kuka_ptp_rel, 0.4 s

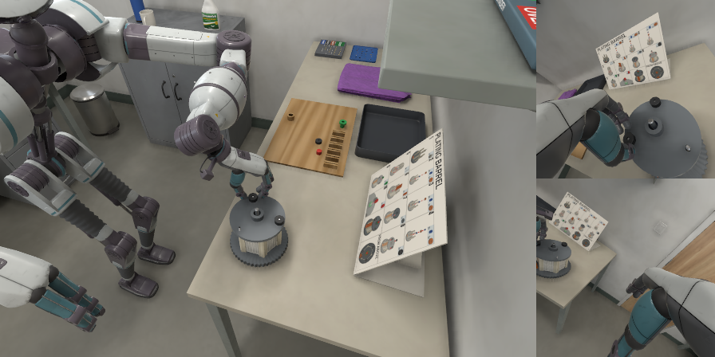R joints 26 66 36 129 72 -98 23, 515 -497 339, 0 0 -100, 100 0 0, 119, tips 21 -14 152, 30 130 154, 6 130 155. L joints 109 21 -88 107 49 -107 112, 704 -47 165, -1 -1 -100, -85 -53 1, 29, tips 22 -33 153, 34 -83 154, 9 -83 154. Torso joints 444. Base. Camera 915 -585 844, -20 65 -73, 96 27 -2

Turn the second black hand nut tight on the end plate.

R: PTP_REL {A1 -0.05, A2 -0.05, A3 -0.02, A4 -0.08, A5 -0.05, A6 0.05, A7 -0.09}
L: PTP_REL {A1 1.37, A2 -0.18, A3 -2.77, A4 -0.36, A5 1.01, A6 1.98, A7 1.73}
L: GRIP(6.6)
L: SET_thumb({thumb_x 0.6, thumb_y -5.4, thumb_z -1.1})
L: SET_index({index_x 0.1, index_y 3.5, index_z -0.2})
L: SET_middle({middle_x -0.5, middle_y 2.5, middle_z -0.6})
